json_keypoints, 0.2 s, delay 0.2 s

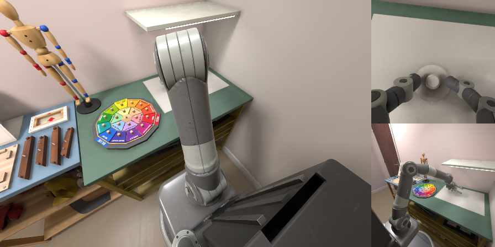R 718 -187 48, 59 -3 -81, 2 -100 5, 38, tips 0 -32 176, 30 124 158, 0 30 178, -30 121 160. Base. Camera 4 118 555, 52 -32 -79, -52 -85 0
{"arm": {"points": [646.8, -184.1, 144.9, 717.0, -158.4, 46.7, 718.4, -216.3, 49.6], "thumb": [0.0, -31.6, 175.7], "index": [30.3, 123.8, 157.9], "middle": [0.0, 29.7, 177.9], "ring": [-30.3, 121.4, 160.0]}, "base": [0.0, 0.0, 0.000]}

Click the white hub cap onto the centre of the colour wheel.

{"arm": {"points": [647.3, -185.2, 132.5, 717.7, -165.4, 34.5, 718.8, -211.6, 36.9], "thumb": [0.0, -25.1, 175.7], "index": [30.3, 125.2, 157.2], "middle": [0.0, 23.2, 177.8], "ring": [-30.3, 125.0, 156.6]}}
